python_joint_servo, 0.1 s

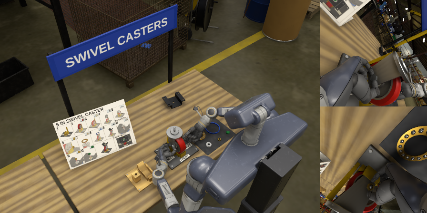R joints 58 64 -107 89 117 -47 98, 449 -48 77, 0 100 0, 7 0 -100, 15, tips 14 25 124, 16 65 125, 7 44 69, -10 39 61, -21 39 54. L joints 94 24 -114 91 108 -36 11, 449 31 76, 0 -100 0, -96 0 27, 6, tips 17 -31 106, 19 -61 108, 6 -45 63, -10 -43 56, -22 -42 51. Torso joints 571. Base. Camera -301 733 1472, 54 -44 -72, -63 -77 -1
right.servo_j([1.011, 1.115, -1.871, 1.554, 2.039, -0.823, 1.716])
right.gripper.move(0.015)
right.move_thumb(0.014, 0.025, 0.124)
right.move_index(0.016, 0.065, 0.125)
right.move_middle(0.007, 0.044, 0.069)
right.move_ring(-0.010, 0.039, 0.061)
right.move_little(-0.021, 0.039, 0.054)
left.servo_j([1.648, 0.414, -1.982, 1.584, 1.879, -0.632, 0.192])
left.gripper.move(0.006)
left.move_thumb(0.017, -0.031, 0.106)
left.move_index(0.019, -0.061, 0.108)
left.move_middle(0.006, -0.045, 0.063)
left.move_ring(-0.010, -0.043, 0.056)
left.move_little(-0.022, -0.042, 0.051)
torso.move(0.571)
base.move(0.000, 0.000, 0.000)

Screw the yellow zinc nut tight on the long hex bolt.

right.servo_j([1.196, 0.965, -1.937, 1.680, 1.809, -0.562, 1.384])
right.gripper.move(0.017)
right.move_thumb(0.015, 0.025, 0.124)
right.move_index(0.016, 0.069, 0.125)
right.move_middle(0.007, 0.043, 0.073)
right.move_ring(-0.010, 0.040, 0.064)
right.move_little(-0.021, 0.039, 0.058)
left.servo_j([1.645, 0.413, -1.980, 1.584, 1.877, -0.632, 0.193])
left.gripper.move(0.000)
left.move_thumb(0.017, -0.036, 0.104)
left.move_index(0.019, -0.054, 0.104)
left.move_ring(-0.011, -0.042, 0.057)
